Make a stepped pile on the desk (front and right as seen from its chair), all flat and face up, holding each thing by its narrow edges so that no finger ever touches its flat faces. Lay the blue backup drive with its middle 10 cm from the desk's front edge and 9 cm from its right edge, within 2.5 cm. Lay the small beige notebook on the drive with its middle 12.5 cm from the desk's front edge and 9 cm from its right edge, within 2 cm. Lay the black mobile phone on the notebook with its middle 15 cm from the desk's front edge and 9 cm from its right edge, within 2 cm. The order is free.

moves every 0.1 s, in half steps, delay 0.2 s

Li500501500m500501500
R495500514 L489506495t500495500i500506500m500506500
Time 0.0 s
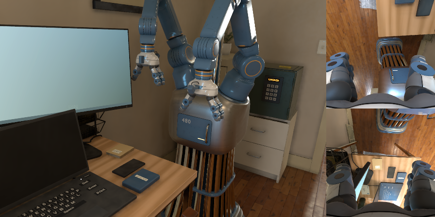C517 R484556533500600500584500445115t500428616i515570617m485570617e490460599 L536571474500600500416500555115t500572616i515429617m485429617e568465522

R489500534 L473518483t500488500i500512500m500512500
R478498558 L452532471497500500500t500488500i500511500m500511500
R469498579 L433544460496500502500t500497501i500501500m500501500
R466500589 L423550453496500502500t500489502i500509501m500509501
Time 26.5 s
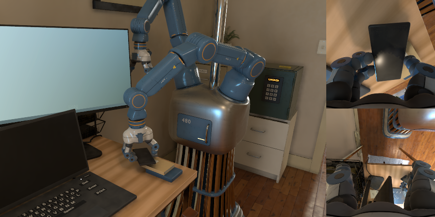C517 R473556562500600500584500445115t500428616i515570617m485570617e504458619 L484616470507600503592492539057t500557616i515478609m485478610e535518499

L535500495500442500500
L527498497500454500500
L518498498500468500500
L510498500500484500500
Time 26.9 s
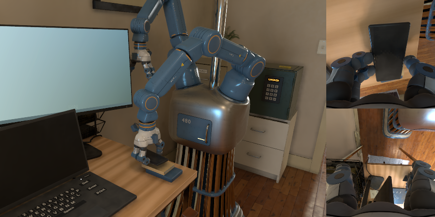C517 R473556562500600500584500445115t500428616i515570617m485570617e504458619 L492616468505600506563492577057t500557616i515478609m485478610e538512498

hold
hold
hold
L501504498
L504508498
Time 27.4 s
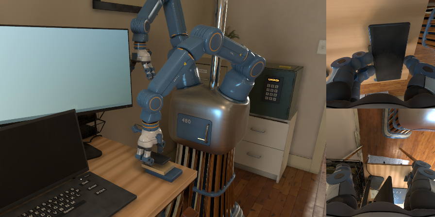C517 R473556562500600500584500445115t500428616i515570617m485570617e504458619 L494616468505600507555492583057t500557616i515478609m485478610e539511498

L506512499
L506512499
L504510498
hold
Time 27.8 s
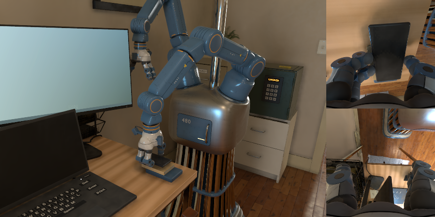C517 R473556562500600500584500445115t500428616i515570617m485570617e504458619 L495618468505600507555491583057t500557616i515478609m485478610e539512497

L500500500
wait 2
Lt500495501i500503499m500503499
L500496500t500499500i500501500m500501500
Lt500501500i500499500m500499500
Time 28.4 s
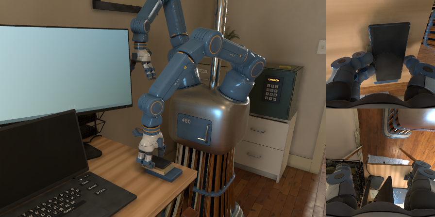C517 R473556562500600500584500445115t500428616i515570617m485570617e504458619 L495619467505600507555491583057t500557616i515478609m485478610e539513497

Lt500502500i500498500m500498500
Lt500502500i500497499m500497499
L500498500t500503500i500496499m500497499
L500486500t500508500i500487501m500487500
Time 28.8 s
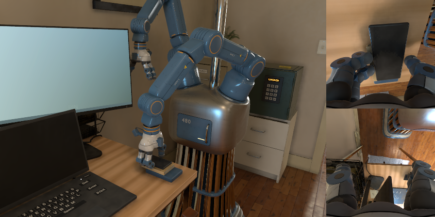C517 R473556562500600500584500445115t500428616i515570617m485570617e504458619 L495619467505600507555491583060t500559616i515477610m485477610e539513497

L502468501t500512500i500480508m500477508
L507448507i500470508m500471507
L517434514i500468506m500469506
L530428524i500471502m500472502
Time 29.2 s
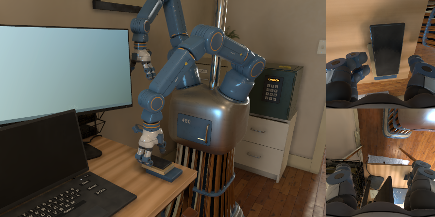C517 R473556562500600500584500445115t500428616i515570617m485570617e504458619 L495614468505600507555492583083t500569616i515463614m485463614e540510497

L540428533
L542436537
L539446535m500496499
L532458528
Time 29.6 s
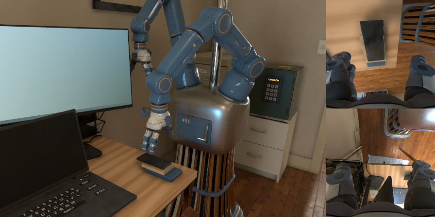C517 R473556562500600500584500445115t500428616i515570617m485570617e504458619 L502599473504600507555492583115t500572616i515431618m485432618e546495501

L523470519
L513484509
hold
hold
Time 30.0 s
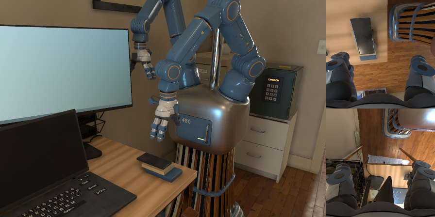C517 R473556562500600500584500445115t500428616i515570617m485570617e504458619 L508591479504600507555492583115t500572616i515430618m485430617e553484505

hold
hold
hold
hold
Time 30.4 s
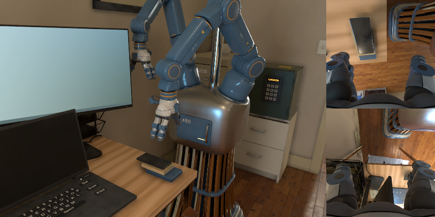C517 R473556562500600500584500445115t500428616i515570617m485570617e504458619 L508590479505600507555491583115t500572616i515430618m485430617e553483505

hold
hold
hold
hold
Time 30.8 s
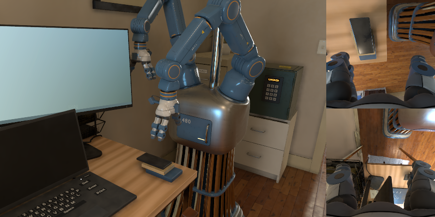C517 R473556562500600500584500445115t500428616i515570617m485570617e504458619 L508590479505600507555491583115t500572616i515430618m485430617e553483505

hold
hold
hold
hold
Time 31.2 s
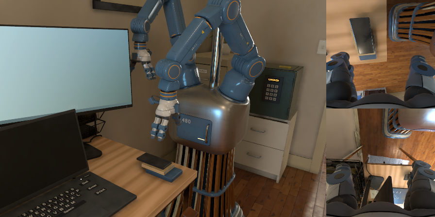C517 R473556562500600500584500445115t500428616i515570617m485570617e504458619 L508590479505600507555491583115t500572616i515430618m485430617e553483505

done
